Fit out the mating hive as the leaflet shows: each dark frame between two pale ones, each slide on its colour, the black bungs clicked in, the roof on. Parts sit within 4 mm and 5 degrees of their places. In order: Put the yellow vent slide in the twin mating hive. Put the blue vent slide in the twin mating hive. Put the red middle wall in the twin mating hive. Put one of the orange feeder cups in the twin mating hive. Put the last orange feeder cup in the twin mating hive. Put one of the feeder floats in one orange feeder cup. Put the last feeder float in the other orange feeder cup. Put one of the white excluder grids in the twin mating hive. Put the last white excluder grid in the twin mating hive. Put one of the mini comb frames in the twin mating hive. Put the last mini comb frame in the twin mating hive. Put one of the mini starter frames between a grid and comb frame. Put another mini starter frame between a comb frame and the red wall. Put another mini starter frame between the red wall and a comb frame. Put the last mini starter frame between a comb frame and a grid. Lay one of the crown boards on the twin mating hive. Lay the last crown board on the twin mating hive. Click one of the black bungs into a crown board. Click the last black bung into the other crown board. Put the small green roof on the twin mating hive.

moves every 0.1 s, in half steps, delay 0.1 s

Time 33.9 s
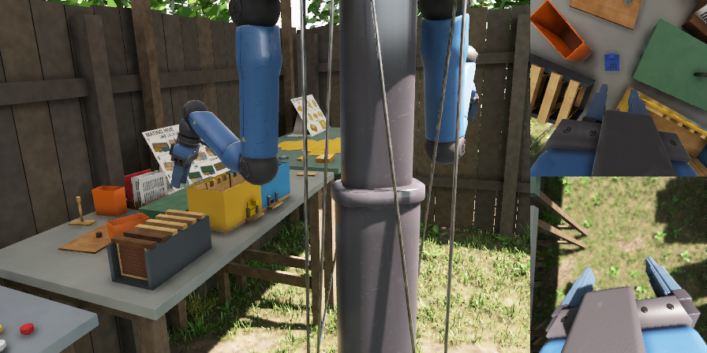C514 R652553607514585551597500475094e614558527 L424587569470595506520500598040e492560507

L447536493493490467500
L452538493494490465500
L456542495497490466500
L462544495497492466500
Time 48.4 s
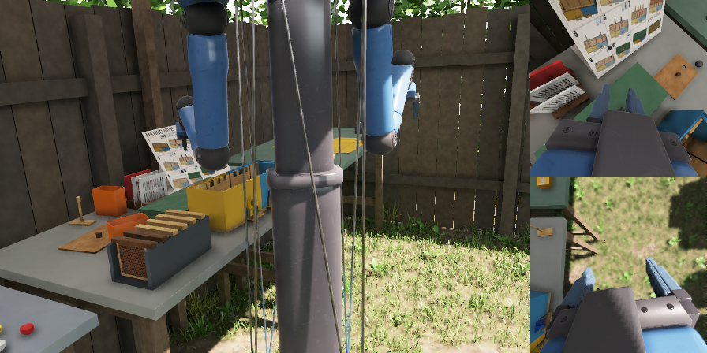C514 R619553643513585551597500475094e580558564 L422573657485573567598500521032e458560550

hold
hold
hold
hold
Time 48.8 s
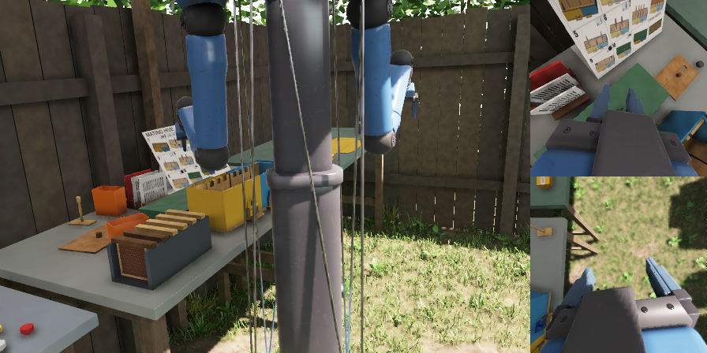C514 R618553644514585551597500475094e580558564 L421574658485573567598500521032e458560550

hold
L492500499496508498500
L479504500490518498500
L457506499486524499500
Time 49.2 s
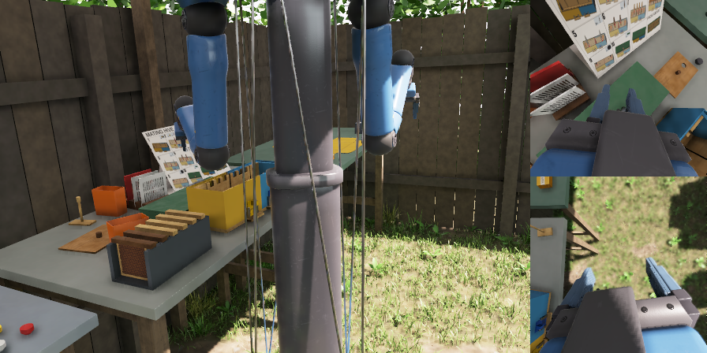C514 R618553644513585551597500475094e580558564 L420574658489574566599500517032e457559551

L441508498486528499500
L429508497484530500500
L424508496484530500500
L420508495483530501500
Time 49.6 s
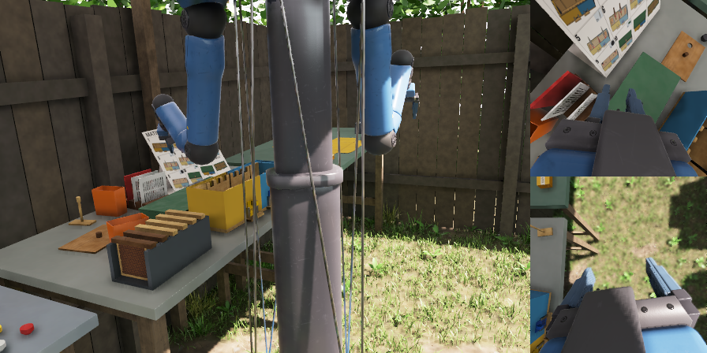C514 R618553644513585551597500475094e580558564 L407576658502581558600501495032e449557560

L417510494483530501500
L417510494484528503500
L417510494484528506500
L418512496484530506500
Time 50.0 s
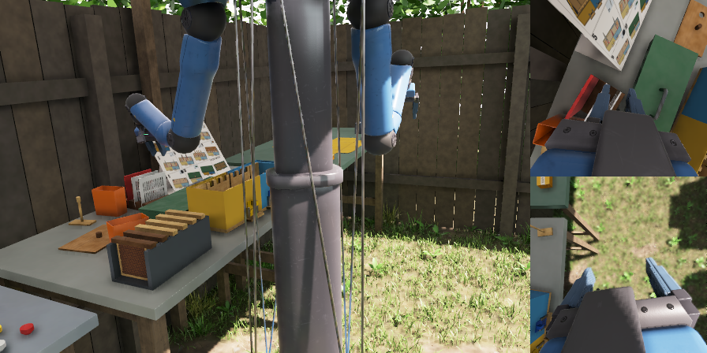C514 R618553644513585551597500475094e580558564 L388578657513588546596500473032e434550572

L421514496484530506500
L428518495485528507500
L437524493486526509500
L459526495490522506500
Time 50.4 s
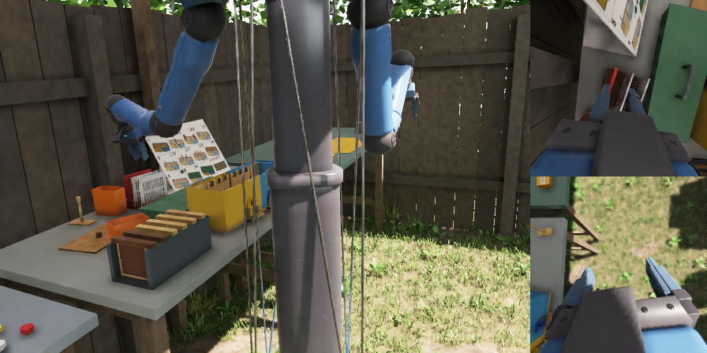C514 R618553644513585551597500475094e580558564 L372582656518593532588500452032e419538582

L478522495491516505500
L492512496495508504500
hold
hold
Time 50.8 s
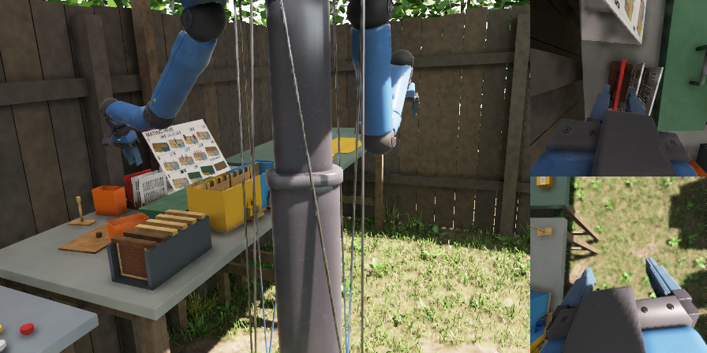C514 R618553644514585551597500475094e580558564 L367586656518595525582500443032e414532586

L500500500
hold
hold
hold
L503518500500502500500
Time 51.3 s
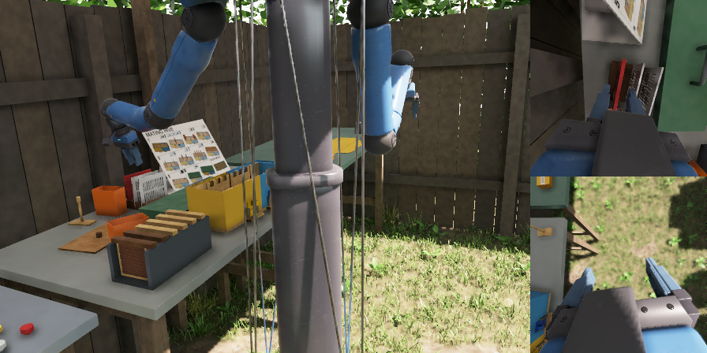C514 R618553644514585551597500475094e580558564 L367586656518595525582500443032e414532586

L507538502
L506544500
L503542500
L500534500
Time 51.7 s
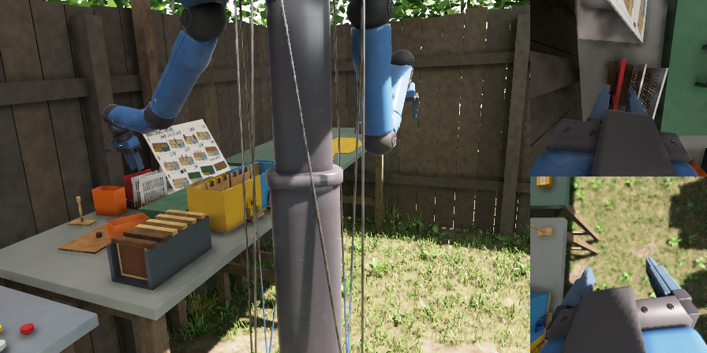C514 R618553644513585551597500475094e580558564 L368592656518595525582500443032e415532586

L500522500501502502500
L500510500
L500502500500500500500
L500498500
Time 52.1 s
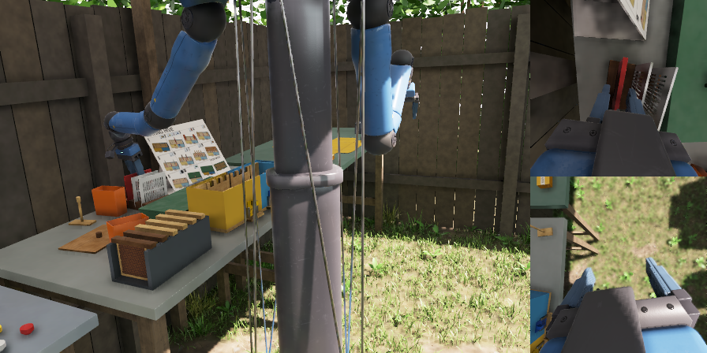C514 R618553644514585551597500475094e580558564 L368598656518595525581500442032e415532586

L500498500500500500468
hold
hold
hold
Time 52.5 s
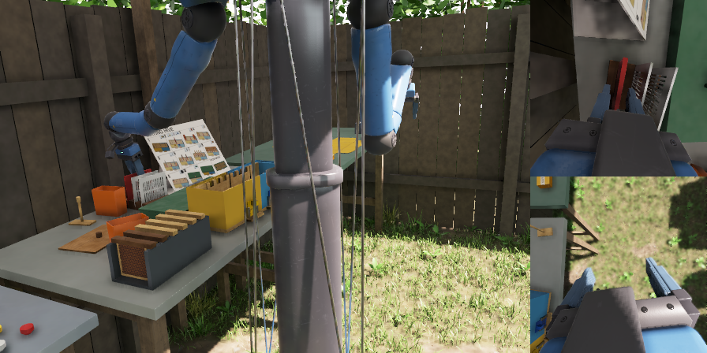C514 R618553644514585551597500475094e580558564 L368598656518595525581500442023e414532586

hold
hold
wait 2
L500482500
L500460500
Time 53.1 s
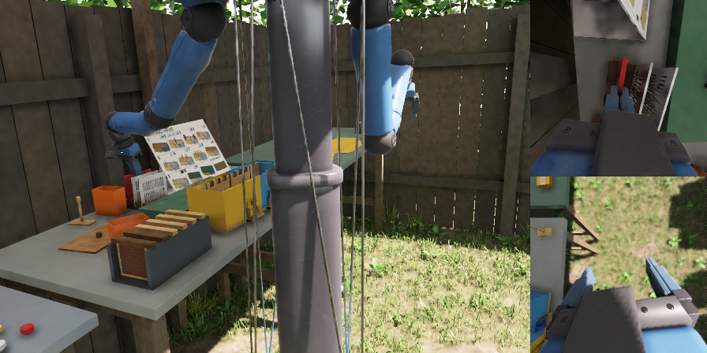C514 R618553644514585551597500475094e580558564 L368598656518595525581500442007e414532586

L501436502500498500500
L504418502500496500500
L509408508500490500500
L516406516500486500500
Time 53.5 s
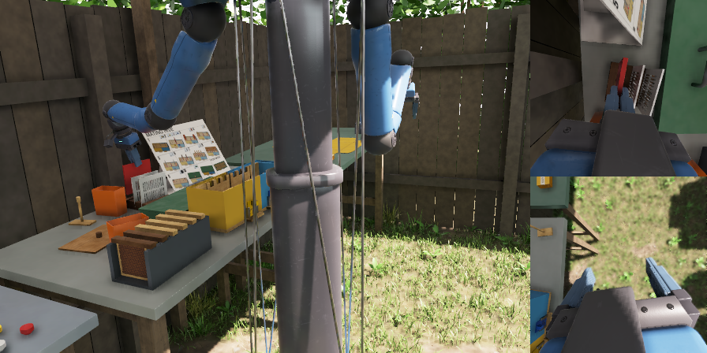C514 R618553644514585551597500475094e580558564 L368585657517595526582501443007e415533586

L526410525499480498500
L537416534497476500500
L550430541498472501500
L563444546500468500500
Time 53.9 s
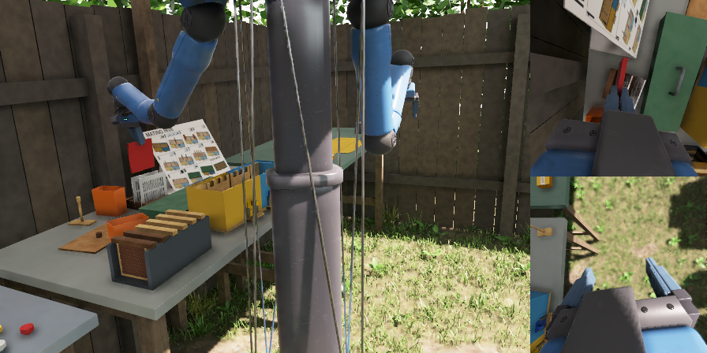C514 R618553644514585551597500475094e580558564 L374565662513595527590500456007e418532589

L573458549499468498500
L577468548497466500500
L583480545498466501500
L587488541500466500500
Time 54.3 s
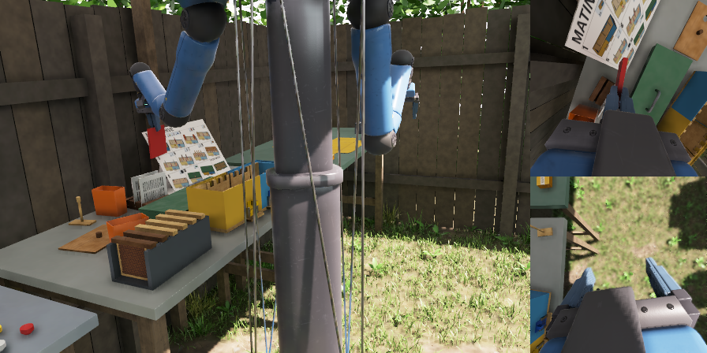C514 R618553644514585551597500475094e580558564 L389555672505596528598501480007e426532595

L588492539499466498500
L584496534499470498500
L570498527499476498500
L551498517499482498500
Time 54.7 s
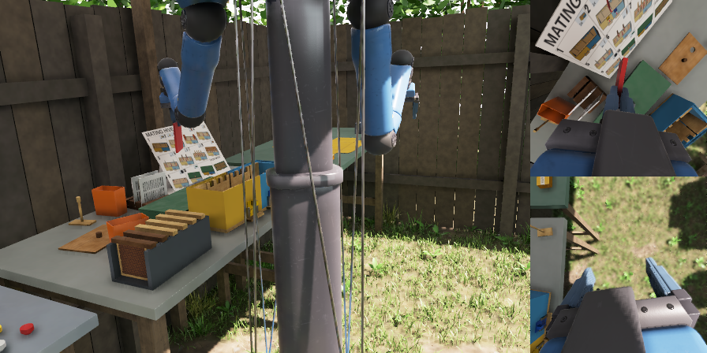C514 R618553644514585551597500475094e580558564 L408554680498596528600501505007e437534599

L525498508500490500500
L507500502
hold
L499500498
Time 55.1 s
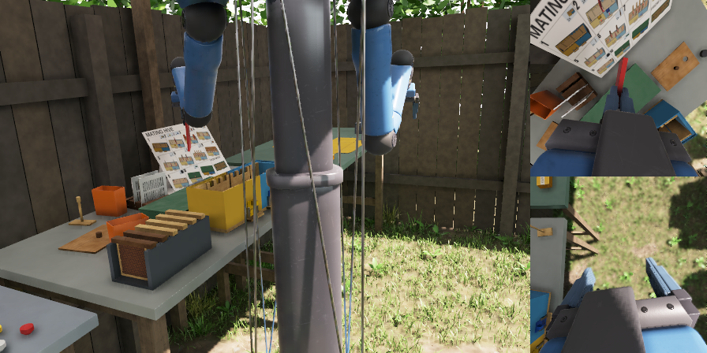C514 R618553644513585551597500475094e580558564 L415553683496596527599501514007e441534600

hold
hold
B498499501
B492496505
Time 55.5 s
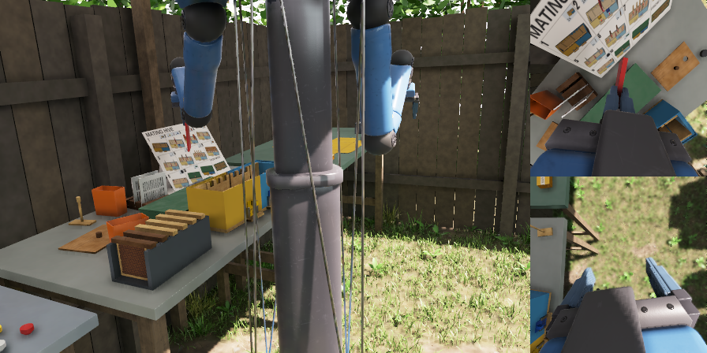C514 R618553644514585551597500475094e580558564 L415554683496596527599500514007e441534600

B483491510
B475486515
B467482520
B460479524
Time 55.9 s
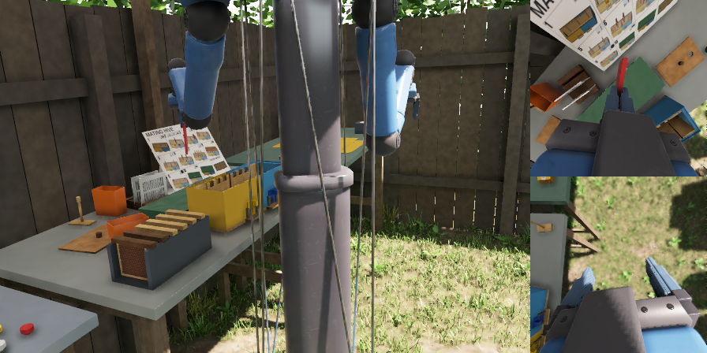C514 R618553641512585551598499479094e583558560 L414554672495596527599500517007e443534592

B455476526
B452473528
B450472531
B449472532
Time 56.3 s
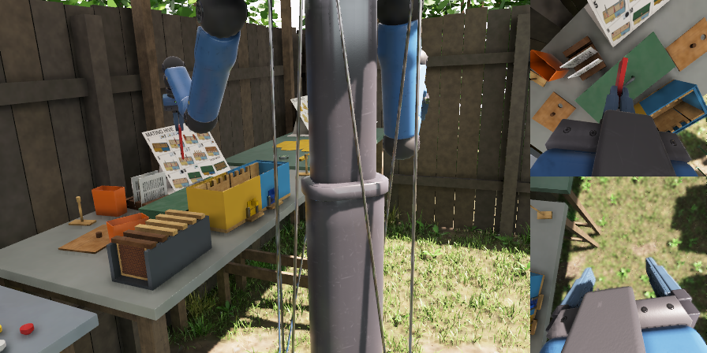C514 R621553628507585553599500487094e591558546 L415554642493596527597500525007e449534567

B450472530
B452473529
B455475527
B460478524
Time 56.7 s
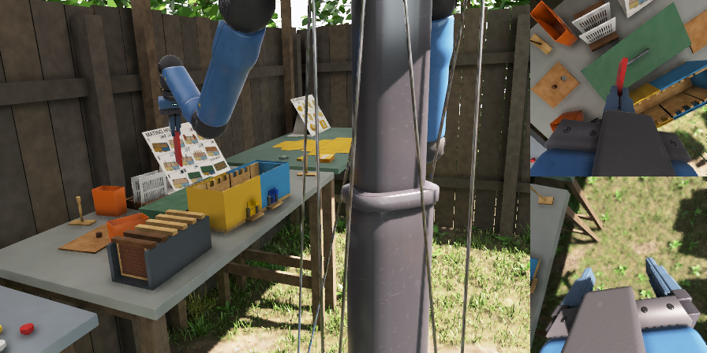C514 R625553616502585553600500496094e603558532 L419553611490596526594500534007e460534539

B467482520
B474486516
B482491511
B491495506
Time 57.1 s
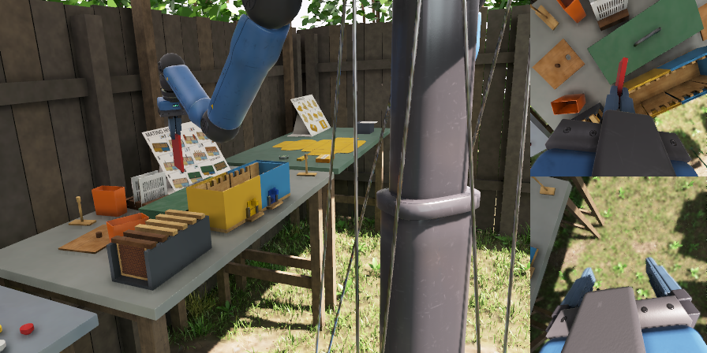C514 R629553609499585553600500502094e612558523 L423553592489596525592501539007e468534521

hold
hold
hold
hold
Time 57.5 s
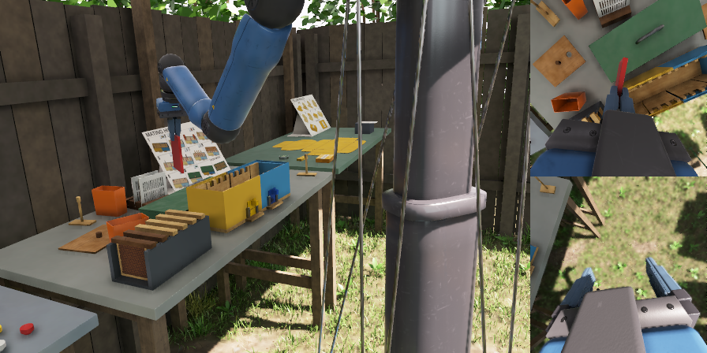C514 R628553609499585553600500502094e613558522 L422554591489596525592500540007e470534518

hold
hold
L527498511500492500500 B500500500
L554502530500482500500
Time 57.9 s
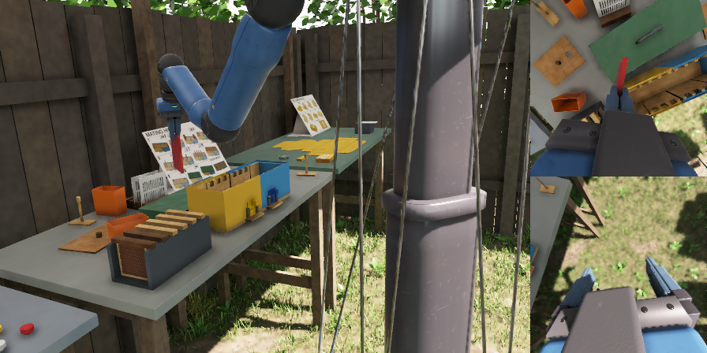C514 R628553609499585553600500502094e613558522 L423553591488596525591500541007e470534518

L574504545499476498500
L587504550499470498500
L592504550499468498500
L593502548499468498500
